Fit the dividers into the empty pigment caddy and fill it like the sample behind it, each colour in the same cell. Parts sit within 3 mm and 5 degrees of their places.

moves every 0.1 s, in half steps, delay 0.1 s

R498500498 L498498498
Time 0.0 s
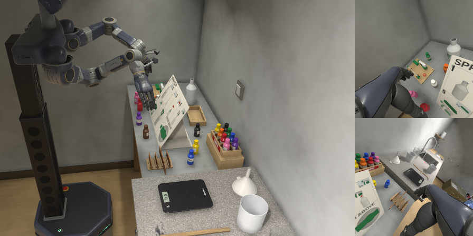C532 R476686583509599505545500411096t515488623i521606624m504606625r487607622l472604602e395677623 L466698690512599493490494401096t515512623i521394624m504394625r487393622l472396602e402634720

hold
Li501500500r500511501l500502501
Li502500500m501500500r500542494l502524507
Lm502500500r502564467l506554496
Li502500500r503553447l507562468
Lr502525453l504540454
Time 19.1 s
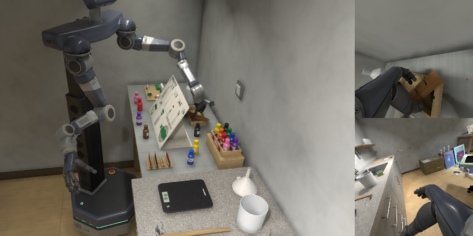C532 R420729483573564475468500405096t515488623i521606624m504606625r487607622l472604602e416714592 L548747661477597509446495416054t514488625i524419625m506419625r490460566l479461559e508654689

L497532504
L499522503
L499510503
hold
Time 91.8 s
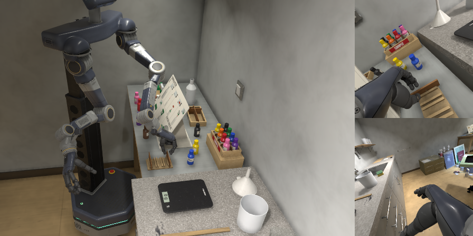C532 R420729483573564476468500405096t515488623i521606624m504606625r487607622l472604602e415714592 L504750562503599486402500478015t515468625i523438625m506438625r490460566l478461559e482669636

hold
hold
Lt500495500i501504500m500504500
Lt500494500i501505500m500505500
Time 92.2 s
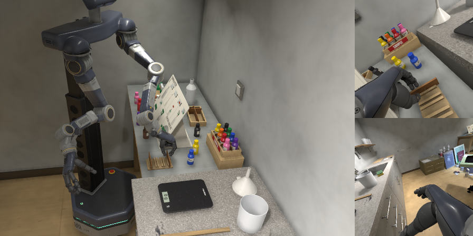C532 R420729483573564476468500405096t515488623i521606624m504606625r487607622l472604602e415714592 L504751562503599487402500478015t515468625i523438625m506438625r490460566l478461559e481670635

Lt500494500i500505500m500505500
Lt500494500i500506500m500505500
Lt500494500i500505500m500505500
Li500506500m500505500
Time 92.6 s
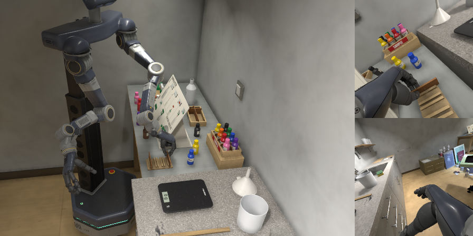C532 R420729483573564476468500405096t515488623i521606624m504606625r487607622l472604602e415714592 L504751562503599487402500478002t515462625i524444626m506444626r490460566l478461559e481670635

Lt500495498i499502499m500501499
Lt501490496i498503498m500503497r500500498l501500499
Lr500500497l501500497
Lt501490497i499505498m500505498
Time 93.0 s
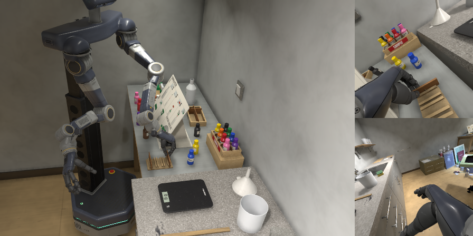C532 R420729483573564476468500405096t515488623i521606624m504606625r487607622l472604602e415714592 L504751562503599487402500478000t515460625i524445626m506445625r490460565l479461559e481670635

Lr500500497
Li499506498r500500497l500500498
hold
L499496503r500500497l500499498
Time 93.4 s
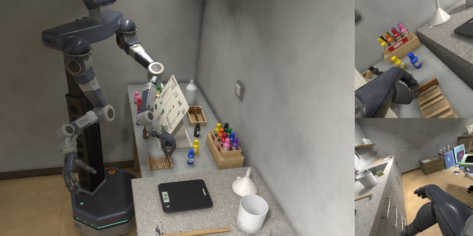C532 R420729483573564476468500405096t515488623i521606624m504606625r487607622l472604602e415714592 L504751562503599487402500478000t515460625i524445626m506445626r490460561l479461556e481670635

L499486503
L499474503
L499464503r500499498l500499498
L500456504
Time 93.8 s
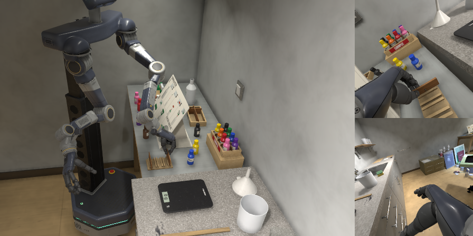C532 R420729483573564476468500405096t515488623i521606624m504606625r487607622l472604602e415714592 L504748562503599487402500478000t515460625i524445626m506445626r490460559l479460554e482668636

L499460503
L499470503r499498499e508478498
L499480503e504486500
L499488503e502492499
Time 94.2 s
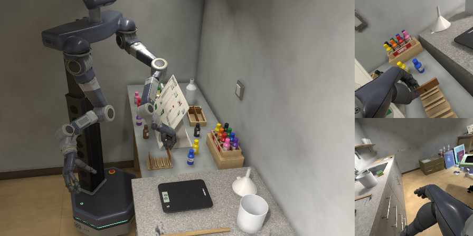C532 R420729483573564476468500405096t515488623i521606624m504606625r487607622l472604602e415714592 L504740562503599486402500478000t515460625i524445626m506445626r490458557l478459552e485664637

Le500498500
L498496501
hold
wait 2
L518482504501508497500
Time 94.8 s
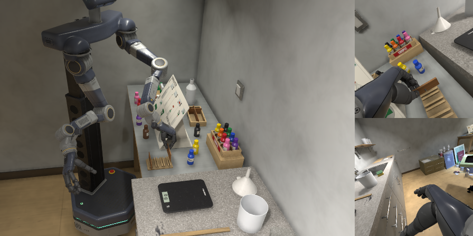C532 R420729483573564476468500405096t515488623i521606624m504606625r487607622l472604602e415714592 L504739562503599487402500478000t515460625i524445626m506445626r490458557l478459552e485663637

L539464504501516493500
L560448506502522487500
L572438507502526483500
L579432508502530483500e540456540
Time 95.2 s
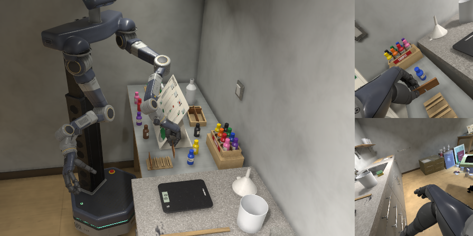C532 R420729483573564476468500405096t515488623i521606624m504606625r487607622l472604602e415714592 L512733562507599487401506488000t515460625i524445626m506445626r490458557l478459552e490660640

L582430508502532483500e539456543
L582430508501532481500e534458543
L581430511501532481500e532458547
L580434523505532484500
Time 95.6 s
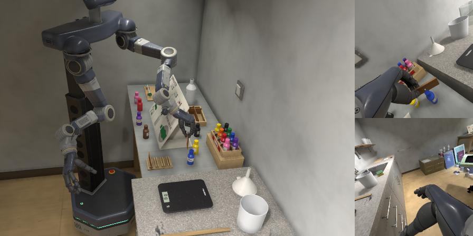C532 R420729483573564476468500405096t515488623i521606624m504606625r487607622l472604602e415714592 L530718563517598486402519512000t515460625i524445626m506445626r490458557l478459552e498650650

L579442537506532486500
L576454557507534487500
L567466575509534488500e528466590
Re508498498 L557478590513530491500e521466593
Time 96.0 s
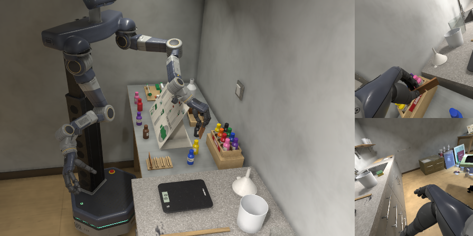C532 R420729483573564476468500405096t515488623i521606624m504606625r487607622l472604602e415713592 L546707569524596486410527533000t515460625i524445626m506445626r490458557l478459552e505643664

L544490599515526494500e514474597
L532502603514524497500e507474589
L524514605515520499500e500476584
L518518606515518499500e495480580
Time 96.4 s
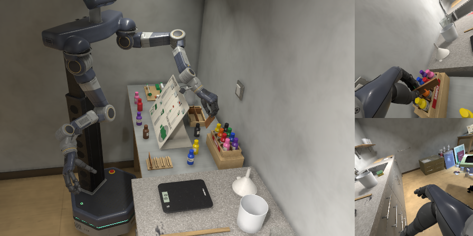C532 R420729483573564476468500405096t515488623i521606624m504606625r487607622l472604602e416713592 L558704591527596491423528557000t515460625i524445626m506445626r490458557l478459552e509636685

L512522607514516501500e491480573
L508526607514514501500e488478566
L505530606515514503500e485480560
L502530606515514503500e482470551
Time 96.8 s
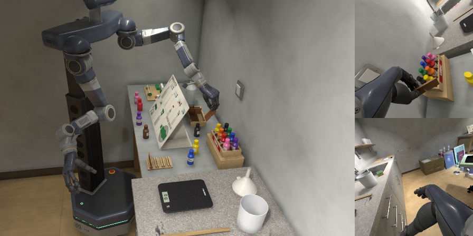C532 R420729483573564476468500405096t515488623i521606624m504606625r487607622l472604602e416713592 L562709615527596498430521569000t515460625i524445626m506445626r490458557l478459552e507631702

L501530604514516504500t502490497i499505499e482468542
L499530600512516505500e481480544
L499528596512516505500e482504551
L495528589510518506500e480520556
